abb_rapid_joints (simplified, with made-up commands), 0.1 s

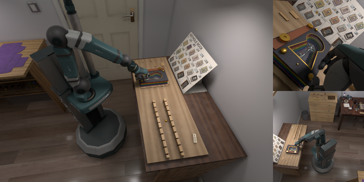R joints -51 -5 134 15 1, 316 335 92, 0 0 -100, 64 77 0, 11, tips 17 28 107, 17 66 108, 7 43 74. Torso joints 486. Base. Camera 730 -228 811, -41 49 -77, 78 63 -2
MoveAbsJ [-50.5,-5.2,133.6,14.6,0.5], v10, fine, tool0;
g_MoveTo 11.3;
Set_thumb [17.3,28.3,106.6];
Set_index [17.4,65.9,107.9];
Set_middle [6.6,43.4,73.8];
Set_torso [485.7];
Set_base [0.0,0.0,0.0];

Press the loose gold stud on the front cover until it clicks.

MoveAbsJ [-50.6,-5.3,133.6,14.8,0.5], v10, fine, tool0;
g_MoveTo 9.2;
Set_thumb [17.3,30.9,106.6];
Set_index [17.4,63.4,107.9];
Set_middle [6.6,43.7,73.5];
Set_base [0.3,0.0,0.0];
